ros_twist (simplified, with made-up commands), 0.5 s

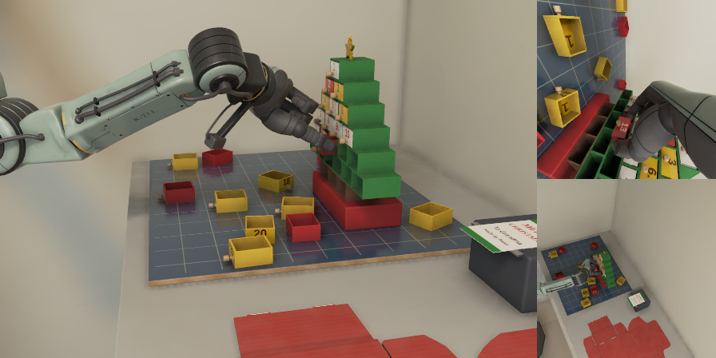R 752 -75 135, 82 -4 -57, 5 100 -1, 26, tips 19 25 148, 19 87 150, 8 54 76, -13 52 67. Base. Camera 461 -938 363, 22 93 -31, 97 -23 -1

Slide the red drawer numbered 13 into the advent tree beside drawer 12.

twist: {linear: {x: 0.000, y: 0.000, z: 0.000}, angular: {x: 0.00, y: 0.00, z: 0.00}}
gripper: {position: 0.029}
thumb: {thumb_x: 0.000, thumb_y: -0.002, thumb_z: 0.000}
index: {index_x: 0.000, index_y: 0.008, index_z: 0.000}
middle: {middle_x: 0.000, middle_y: 0.000, middle_z: 0.013}
ring: {ring_x: 0.000, ring_y: -0.006, ring_z: 0.014}
cmd_vel: {linear: {x: 0.000, y: 0.000}, angular: {z: 0.000}}
